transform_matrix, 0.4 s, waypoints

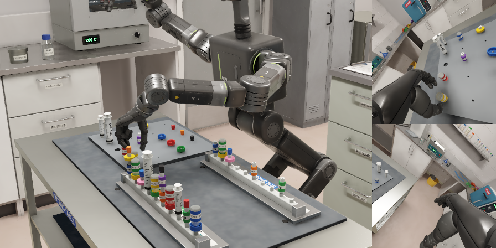R 370 -396 1272, 0 0 -100, 100 0 0, 96, tips 15 -12 123, 21 106 124, 4 106 125, -13 107 122, -28 104 102. L 637 256 935, 0 0 -100, -50 86 0, 46, tips 15 -16 125, 24 -77 126, 6 -77 125, -10 -40 66, -21 -39 60. Base. Camera 1241 1654 1534, -46 -82 -33, -87 50 -2
right matrix: 0.001 1.000 -0.001 0.370 1.000 -0.001 0.001 -0.396 0.001 -0.001 -1.000 1.272; gripper: 0.096; thumb: 0.015 -0.012 0.123; index: 0.021 0.106 0.124; middle: 0.004 0.106 0.125; ring: -0.013 0.107 0.122; little: -0.028 0.104 0.102
left matrix: -0.864 -0.504 -0.003 0.637 -0.504 0.864 -0.001 0.256 0.003 0.000 -1.000 0.935; gripper: 0.046; thumb: 0.015 -0.016 0.125; index: 0.024 -0.077 0.126; middle: 0.006 -0.077 0.125; ring: -0.010 -0.040 0.066; little: -0.021 -0.039 0.060
base: 0.000 0.000 0.000

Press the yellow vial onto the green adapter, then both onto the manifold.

right matrix: 0.001 1.000 0.000 0.370 1.000 -0.001 0.000 -0.396 0.000 0.000 -1.000 1.272
left matrix: -0.868 -0.496 -0.004 0.637 -0.496 0.868 -0.001 0.257 0.004 0.001 -1.000 0.933; gripper: 0.043; thumb: 0.015 -0.019 0.125; index: 0.024 -0.074 0.126; middle: 0.006 -0.074 0.125
